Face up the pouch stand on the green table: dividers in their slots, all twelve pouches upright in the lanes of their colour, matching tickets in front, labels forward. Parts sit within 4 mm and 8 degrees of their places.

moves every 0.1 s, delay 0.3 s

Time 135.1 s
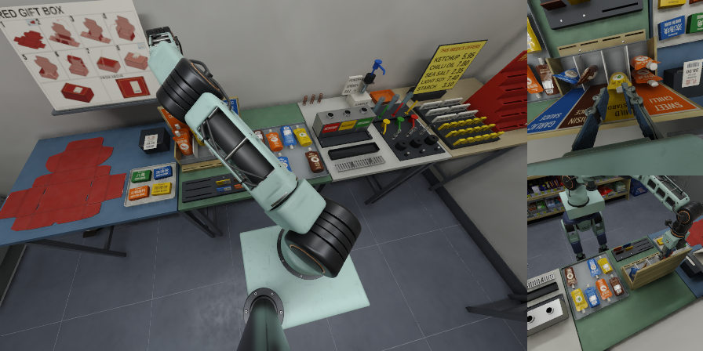C560 R429635402500600499406500467032e468551325

R545501508499457499500e525483509
R543500517499458499500e524492516
R532500516500468499500
R519500511500480499500
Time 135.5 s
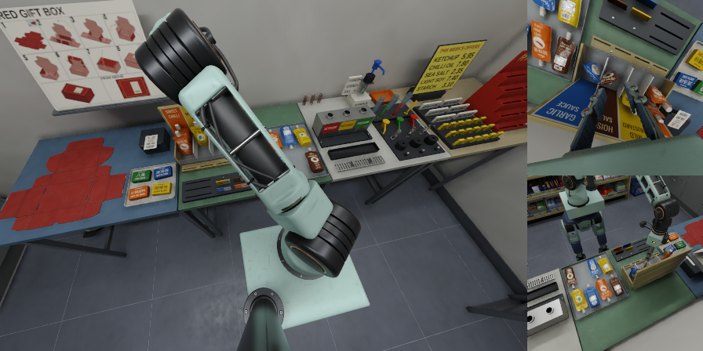C560 R449634397499600500441500419043e475533318

R509499505500490499500
R504500502500496500500
R501500500500498500500
R500500500
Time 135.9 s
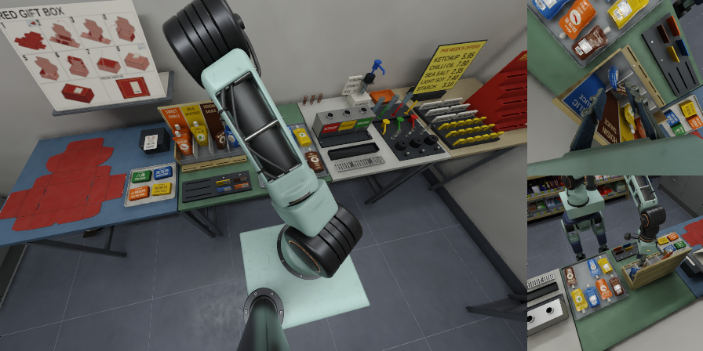C560 R463634403500600500486500401043e483531324

hold
hold
R500506500500501500500
R500513500
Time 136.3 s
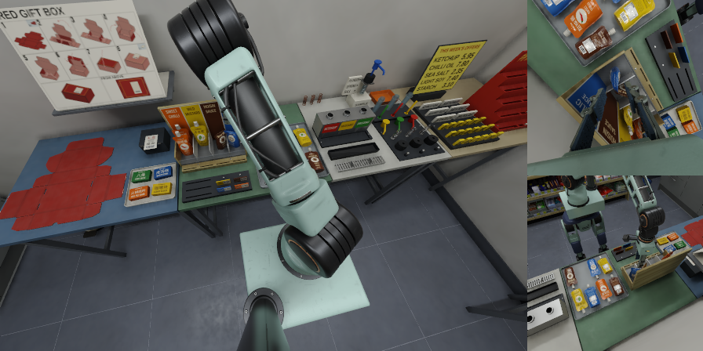C560 R464634403500600500491500400043e484531324

R500523500500501500500
R500529500500501500500
R500532500500501500500
R500531501
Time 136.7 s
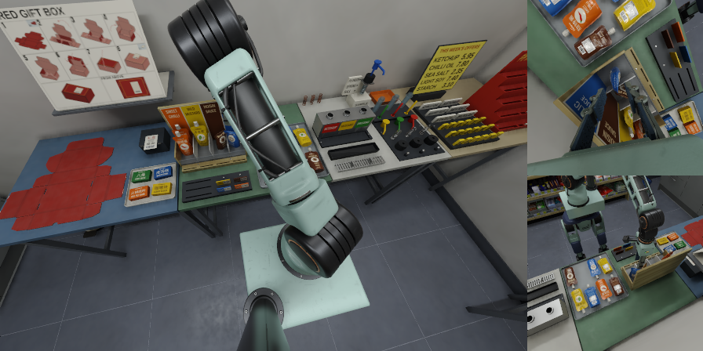C560 R464637403500600500490500401043e484532325

R500527500
R501522500
R500514500
R500507500
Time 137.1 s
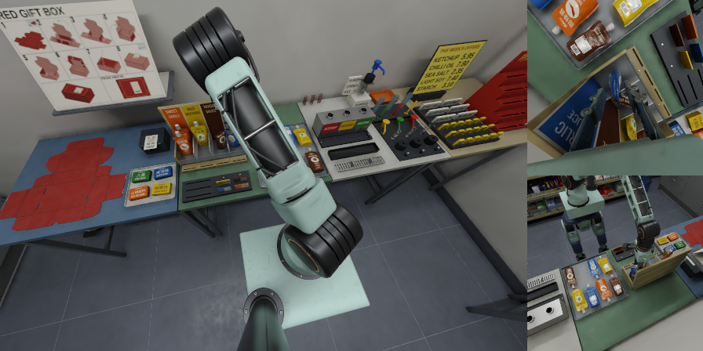C560 R464650403500600499489499401043e482538329

hold
hold
hold
R500500500500500500467
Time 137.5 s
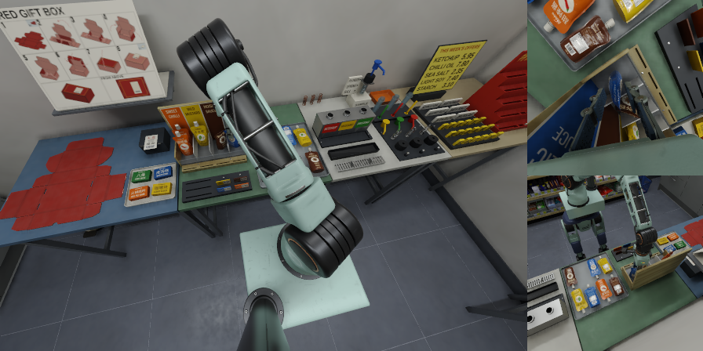C560 R465657403500600500489500401043e482541331

hold
hold
hold
hold
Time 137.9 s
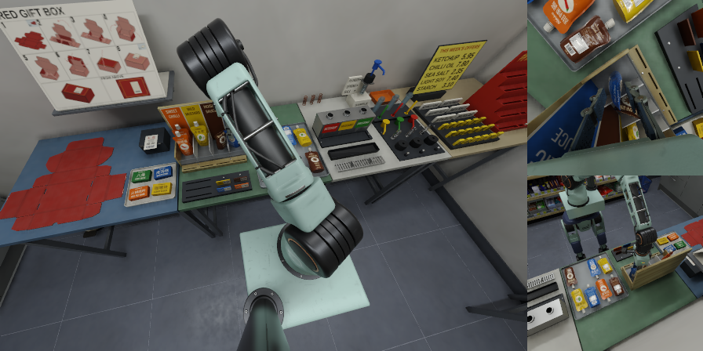C560 R465657403500600500489500401040e482541331

hold
R500498500
R501495500
R502488500
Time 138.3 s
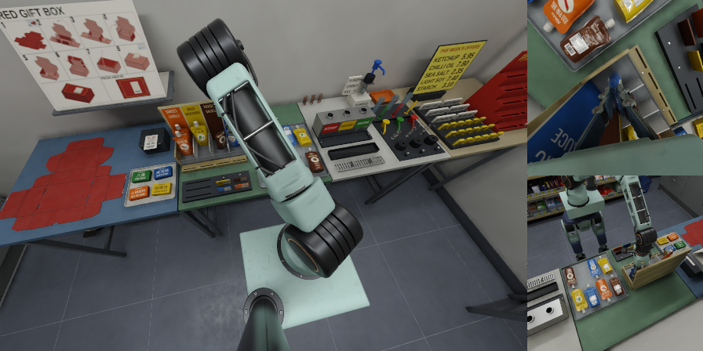C560 R465657403500600500489500401010e482541331

R503479500e501490493
R503470499e502486490
R503464498
R509466498500499500500
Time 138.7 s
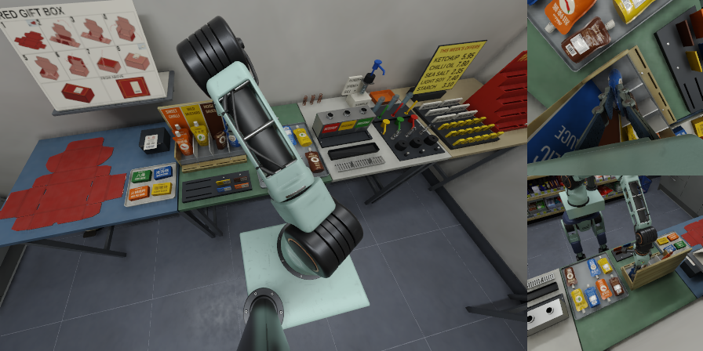C560 R465655403500600499489499401010e482539330

R520475496500497500500
R533485494500496500500
R545494493500494500500
R552500492499493500500
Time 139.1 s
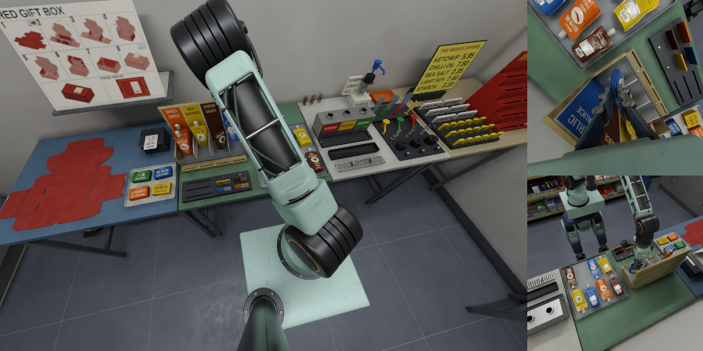C560 R467641403500600500489500401010e484532326

R553502491499493500500e521487499
R552504490499493499500
R552506489500493499500
R552508489500493500500
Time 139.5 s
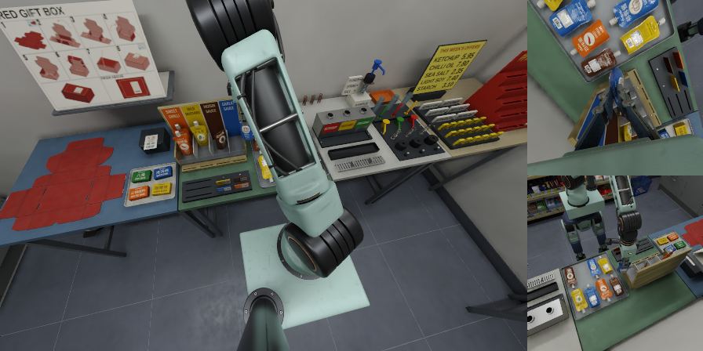C560 R486637400500600500498500400010e494523324

R552510489500494500500
R551511489500494499500
R550511489500494499500e520498504
R550510489500494499500e520499505
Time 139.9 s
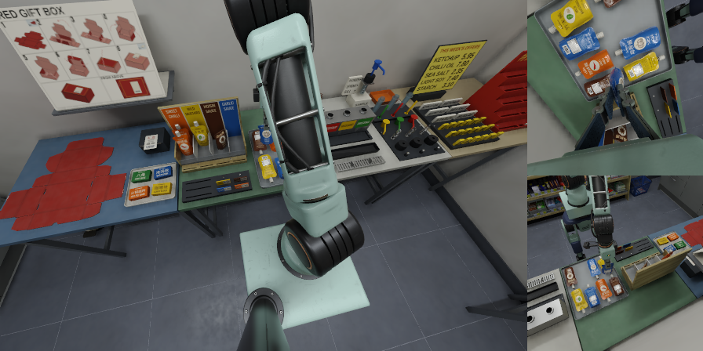C560 R509640395500600500509500400010e504519324

R545510490500495500500e520500506
R536509491499497500500
R527508493499498499500
R517505496500499499500
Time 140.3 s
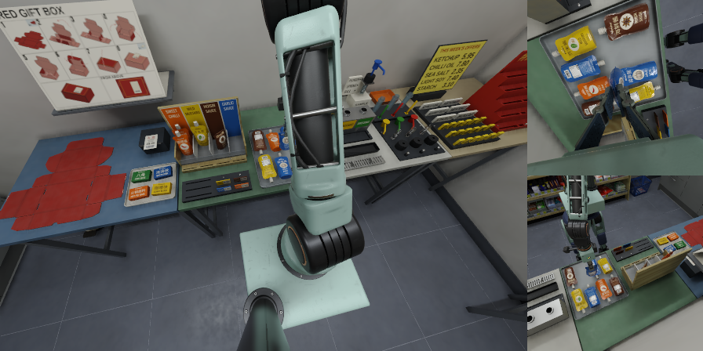C560 R531645390500600500518500402010e514517325

R509503498
R504501499
R501500500
hold
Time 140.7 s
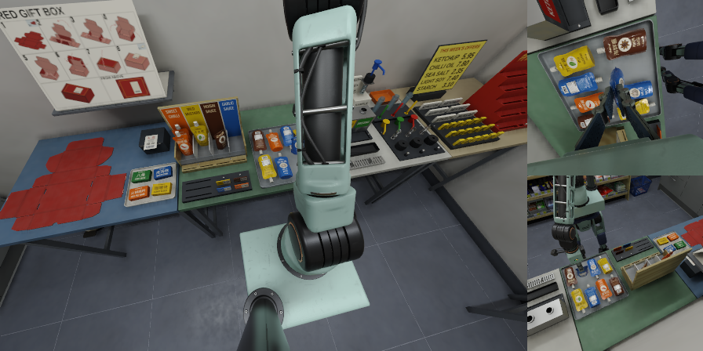C560 R543648387500600499522499402010e520518328

hold
hold
hold
hold
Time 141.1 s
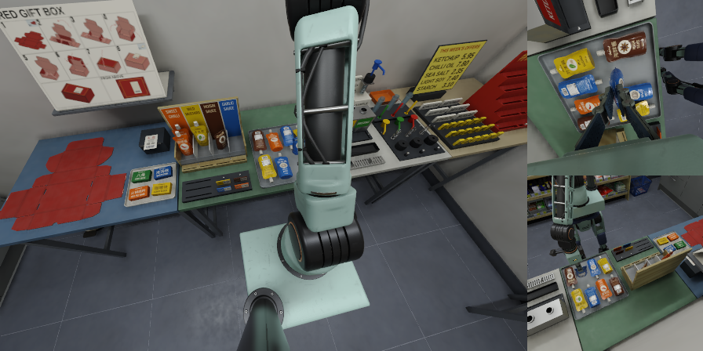C560 R544649387500600499521499402010e521518328

hold
R500508500
R499517501
R498524502
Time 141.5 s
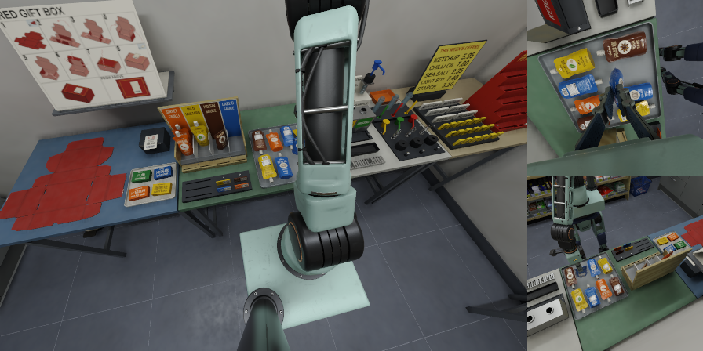C560 R544649387500600499521499402010e521518328

R498527503
R499522501
R500513501
R499507500
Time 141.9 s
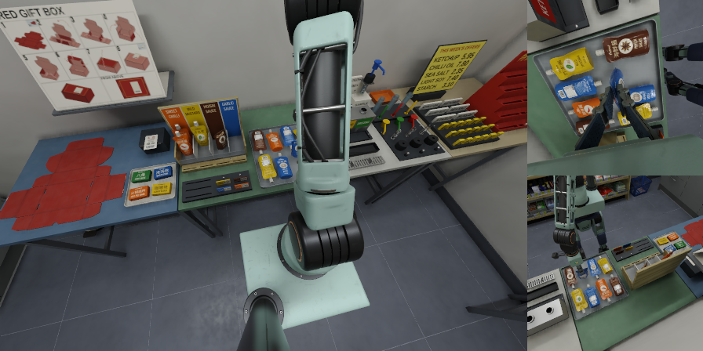C560 R544655387500600499521499402010e521521332

R500505500501500500525
hold
hold
hold
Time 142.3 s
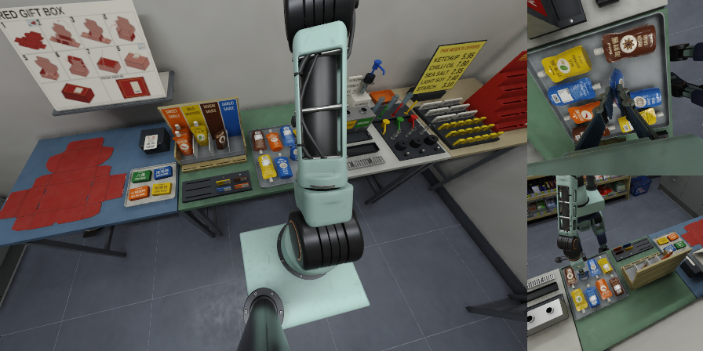C560 R544663388500600499521499402010e522525336

hold
hold
hold
hold
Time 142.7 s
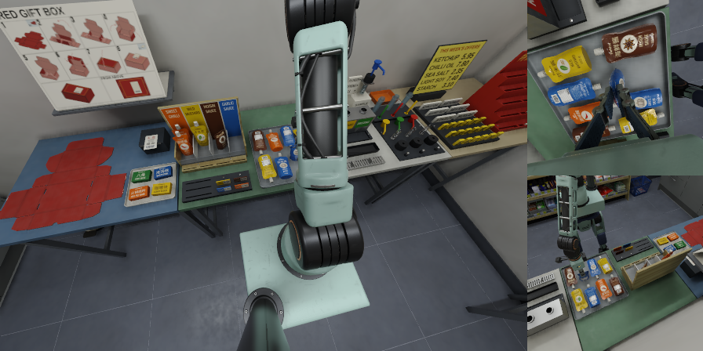C560 R544663388500600500521500402010e522525336

hold
hold
R500499500
R500493500
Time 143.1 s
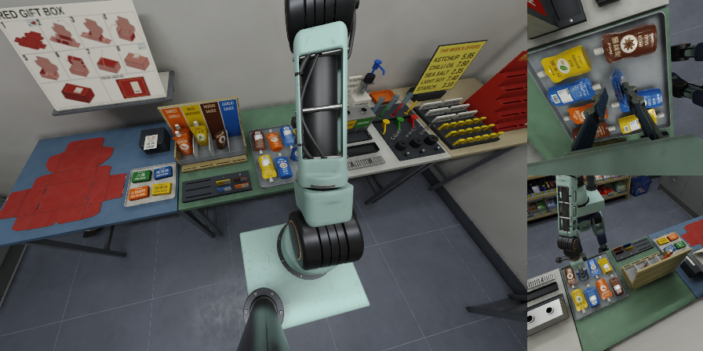C560 R544663388500600500521500402035e522526336

R500485500500499500504
R500479499500495500500
R500478499501489500518
R500484499504477498500e503486485
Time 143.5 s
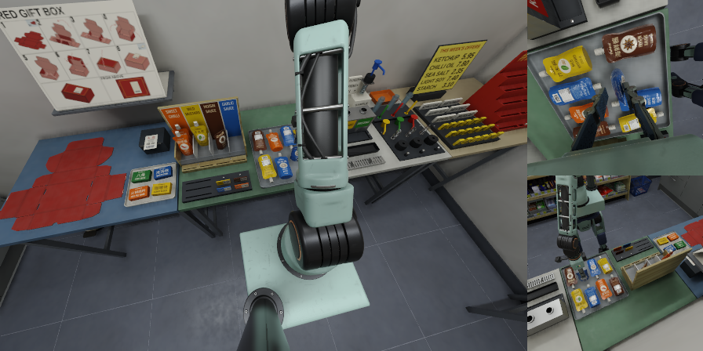C560 R544661388500600500522500402035e522525335

R501490499506466497522e508486485
R501492498507461497500e516486485
R502492498507460497522e527486483
R501493498507460497500e538488483
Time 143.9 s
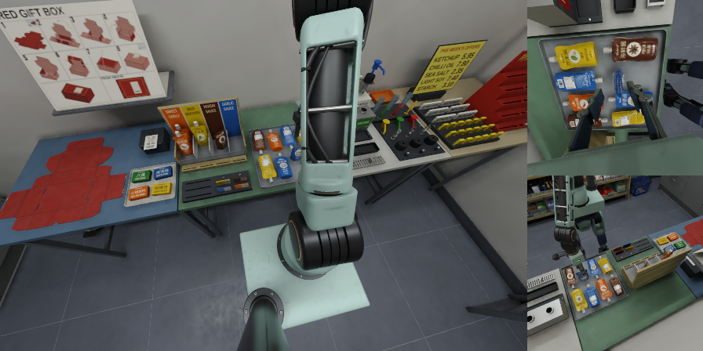C560 R544653387501600504546503411055e523519329

R501493499506462498517e542491483
R501494499505470498500e536495486
R501496499504478499500e529498489
R500497500502486500500e520499493
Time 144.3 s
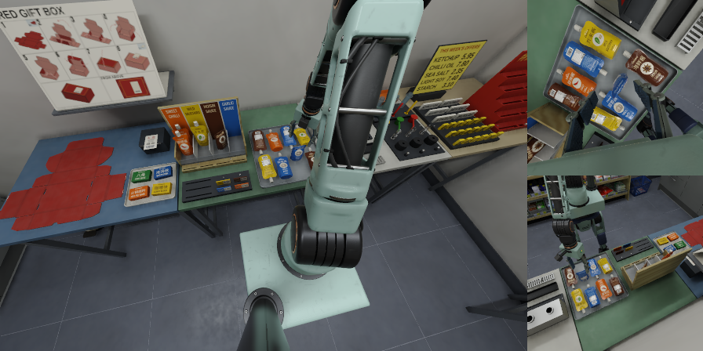C560 R544650386500599515589507455083e534513322

R500499500501494500500
R500500500
hold
hold
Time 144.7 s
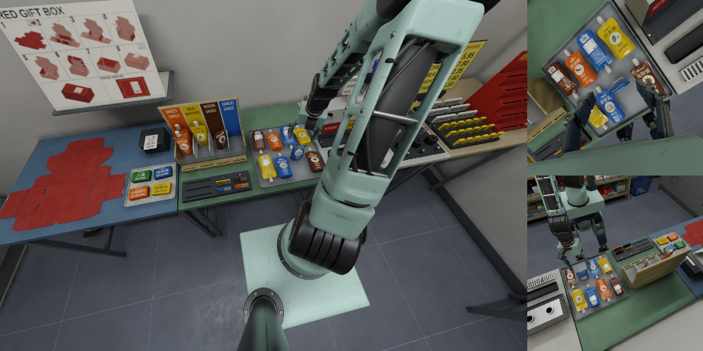C560 R544648386496598520598507484090e546511317

hold
R501504499505495499500
R501508498510489497500
R503512497517485496500
R501517497523481495500
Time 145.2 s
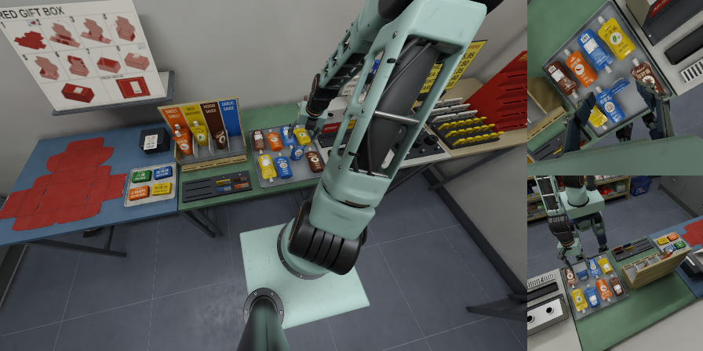C560 R544648386496598520598508484090e547511317

R498520496525485498500e488509519
R497519497524493501500e477519535
R498519498523496502500e471532548
R500521500523498502500e469551559
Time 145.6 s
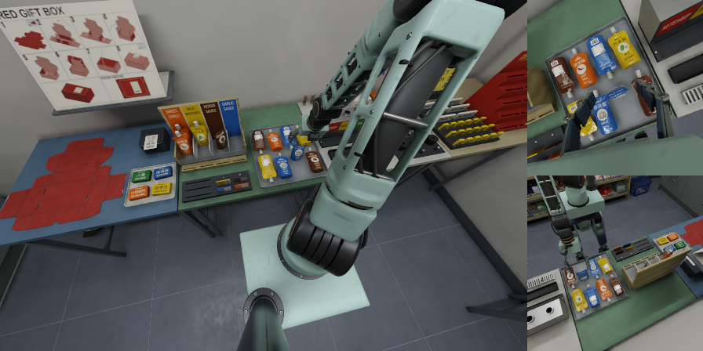C560 R545654385494590542600502508090e550512316

R500524500522500502500e472570563
R501525500516500502500e477568551
R501522500508500501500e482550531
R500517500503501500500e485532517
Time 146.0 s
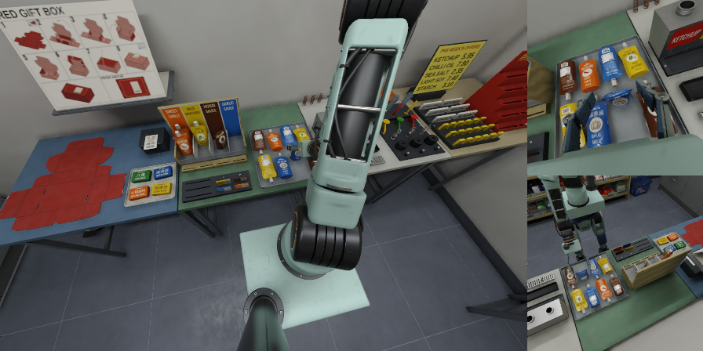C560 R544662384487571570599501517090e540526336

R499512501501501499460e488519509
R500507501e493510504
Re497504501
hold
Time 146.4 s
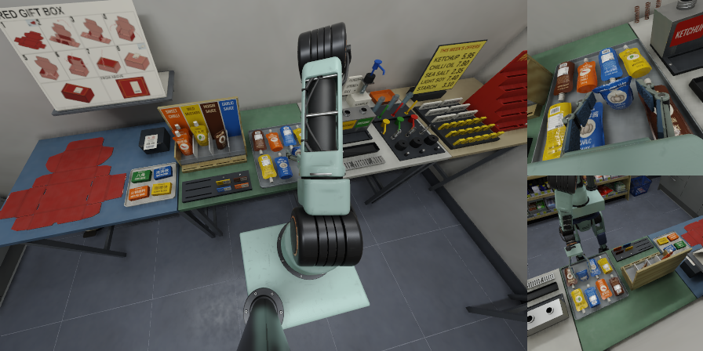C560 R544672383486559580599500517090e531549351

hold
hold
hold
R500496500
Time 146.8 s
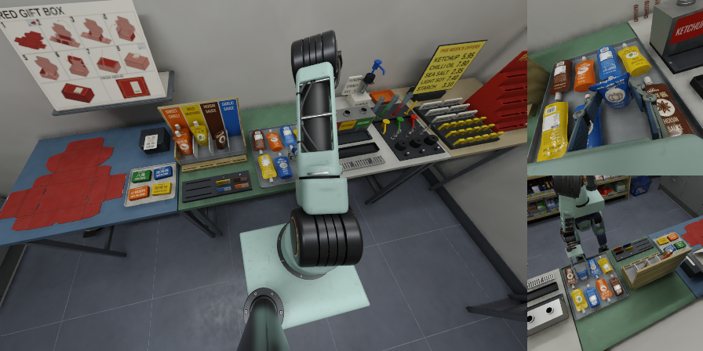C560 R545673384487559580599499516057e529551352

R500491500e492492496
R500481500e480486493
R500472500500500501500e472479489
R499467505498503505500e471472482
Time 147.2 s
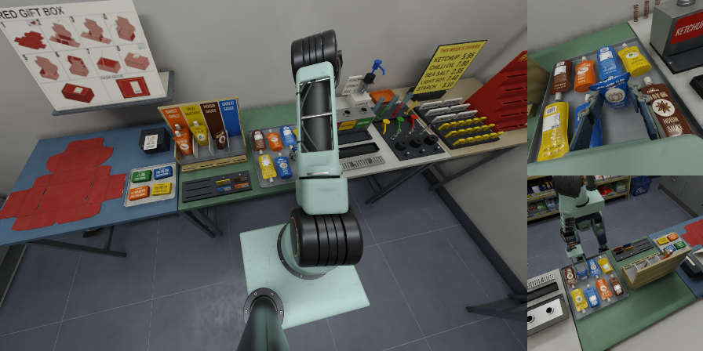C560 R545673384487559580599499516050e529550352

R498466510496506509500e479463475
R496465518494510515500
R496467522491514521500
R496467525490516524500e524453460
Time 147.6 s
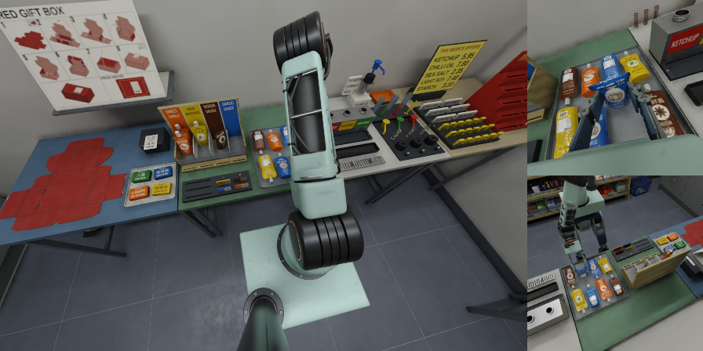C560 R544662384487560579599503515050e519542347

R495466526490517525500
R497471521488516524500
R498479516486514523500
R500487511483513523500
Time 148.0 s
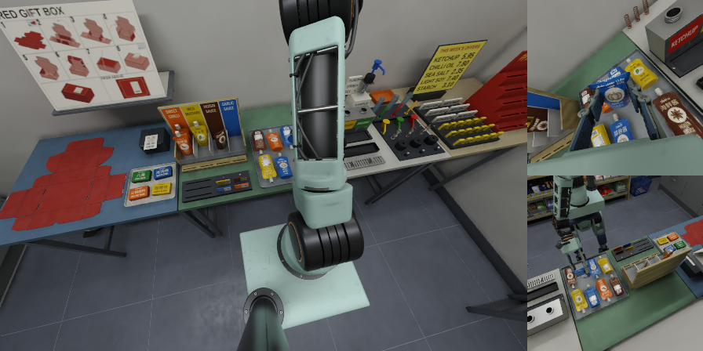C560 R542648394483565574594533493050e522521331

R501495505482512522500
R501498502481512522500
R500500500480511522500
R501501500481509522500
